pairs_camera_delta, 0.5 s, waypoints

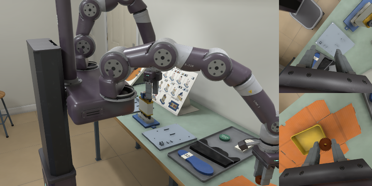R 434 301 920, -1 93 37, -14 -37 92, 34. L 63 3 1296, 0 94 35, 52 -30 80, 55. Base. Camera 742, 1 -93 -36

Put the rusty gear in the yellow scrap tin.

R: position x=-1 y=-2 z=+2 rotation rx=-0.1 ry=+0.0 rz=-0.1 grip=-34 | L: position x=-1 y=+0 z=+2 rotation rx=-0.4 ry=+0.4 rz=+0.2 | base forward=+0 left=-74 turn_left=+0.0
